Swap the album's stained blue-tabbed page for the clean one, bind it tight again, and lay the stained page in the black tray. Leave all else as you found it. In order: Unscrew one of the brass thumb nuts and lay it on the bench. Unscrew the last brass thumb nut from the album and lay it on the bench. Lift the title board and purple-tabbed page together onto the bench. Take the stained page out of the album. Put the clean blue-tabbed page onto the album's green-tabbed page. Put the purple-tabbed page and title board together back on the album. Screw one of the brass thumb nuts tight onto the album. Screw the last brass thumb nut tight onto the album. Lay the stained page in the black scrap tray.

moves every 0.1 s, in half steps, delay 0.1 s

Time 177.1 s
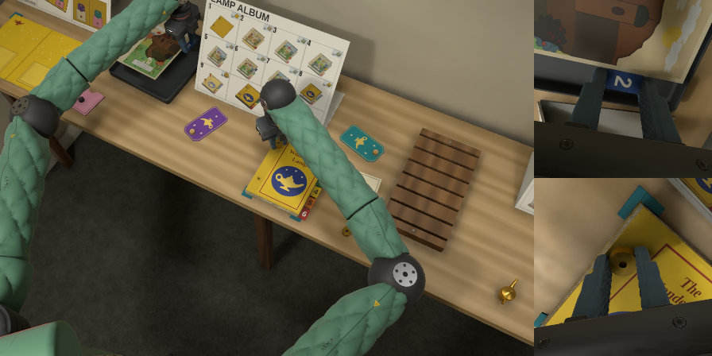C563 R499790428500600500598500521023e559750317 L430784514501600500553500585031e344747422

R499498498500612500500
R501498498500612500500
R501498496500612500500
R501498496500612500500
R501498498500614500500
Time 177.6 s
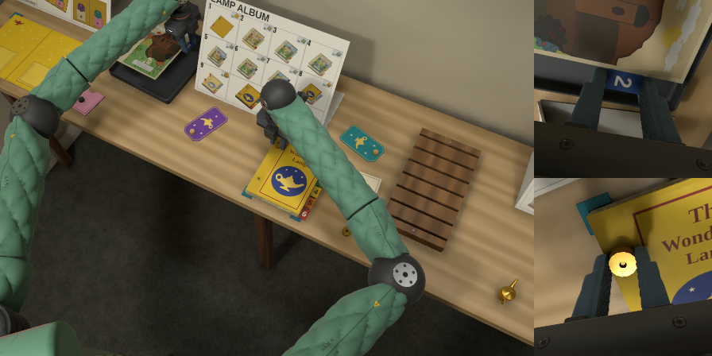C563 R499790428500600500570500429023e559750317 L430784514501600500553500585031e344747422

R499498498500614500500
R499498498500612500500
R499498498500614500500
R501498498500614500500
R501498498499614502500
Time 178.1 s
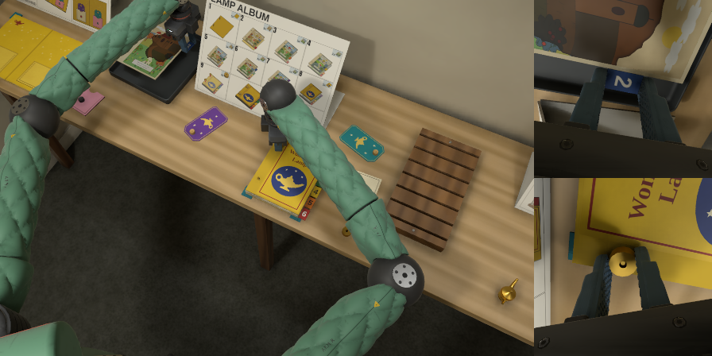C563 R499790428500600500476500403023e559751317 L430784514501600500553500585031e344747422

R501498498499602502500
R501498496500564500500
hold
hold
hold
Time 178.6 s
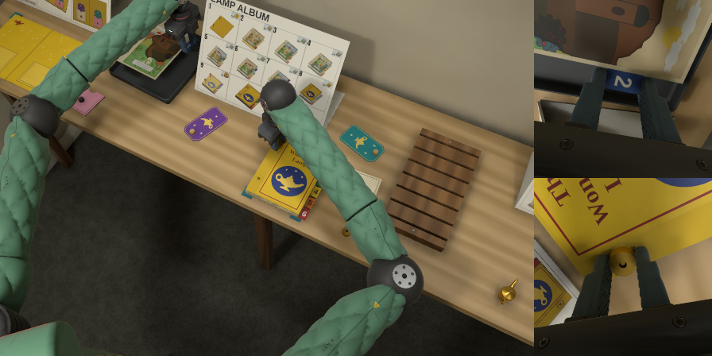C563 R499790428500600500434500425023e559752317 L430784514501600500553500585031e344747422

hold
R499498498500500500515
R499498498500500500510
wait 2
R501496496500494500500
R501496496500456500500
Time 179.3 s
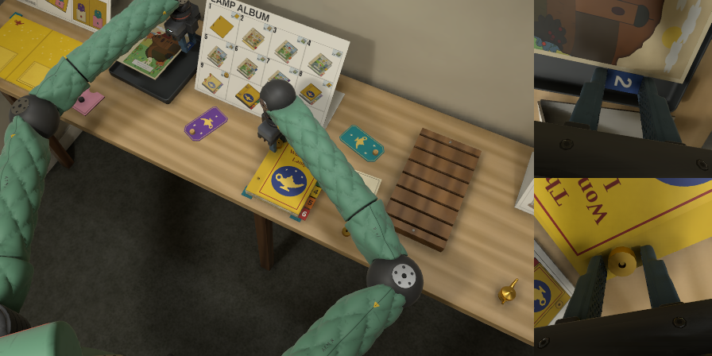C563 R499791428500600500435500424033e559752317 L430784514501600500553500585031e344747422

R501496498500414500500
R501496498500392500500
R501496498500388500500
R501498496500388500500
R501498498500388500500
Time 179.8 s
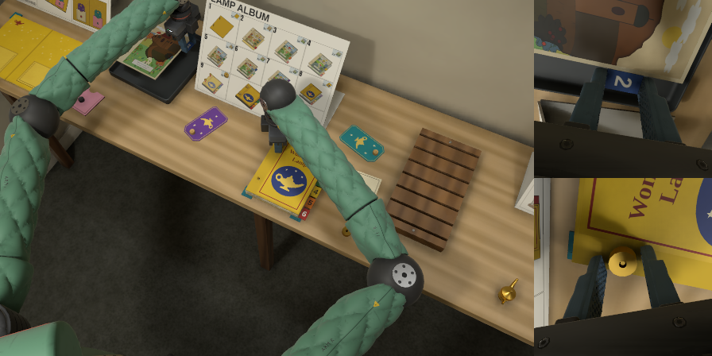C563 R499791428500600500518500402033e559751317 L430784514501600500553500585031e344747422

R501496498502388501500
R501494498502386501500
R501496496500386500500
R501496498500386500500
R501496498500386500500
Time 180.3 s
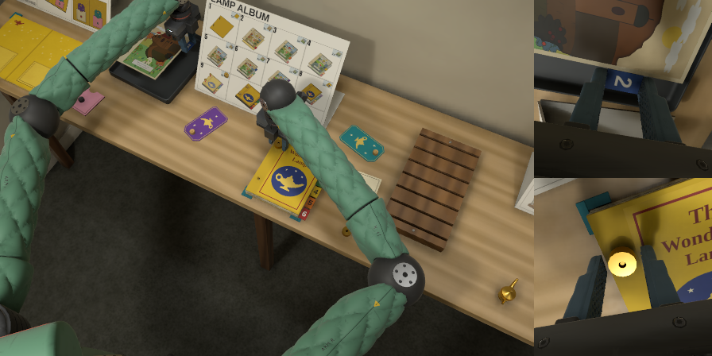C563 R499790428500600500593500464033e559750317 L430784514501600500553500585031e344747422

R501496498502390501500
R499498498501388502500
R501498496500388500500
R501498496500388500500
R501496498500388500500
